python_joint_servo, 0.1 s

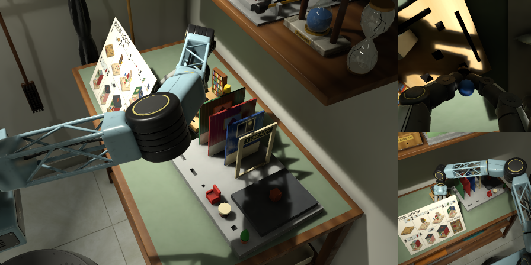R joints 23 76 79 87 -66 69 -105, 766 289 77, -5 23 -97, -95 28 12, 2, tips 0 -14 176, 30 111 167, 0 12 178, -30 110 168. Torso joints 465. Base. Camera 374 -700 973, 28 64 -71, 92 -40 0
arm.servo_j([0.409, 1.326, 1.373, 1.524, -1.145, 1.212, -1.825])
arm.gripper.move(0.002)
arm.move_thumb(0.000, -0.014, 0.176)
arm.move_index(0.030, 0.111, 0.167)
arm.move_middle(0.000, 0.012, 0.178)
arm.move_ring(-0.030, 0.110, 0.168)
torso.move(0.465)
base.move(0.000, 0.000, 0.000)

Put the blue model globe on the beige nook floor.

arm.servo_j([0.408, 1.331, 1.365, 1.527, -1.150, 1.202, -1.823])
arm.gripper.move(0.000)
arm.move_thumb(0.000, -0.011, 0.174)
arm.move_index(0.030, 0.110, 0.168)
arm.move_middle(0.000, 0.005, 0.176)
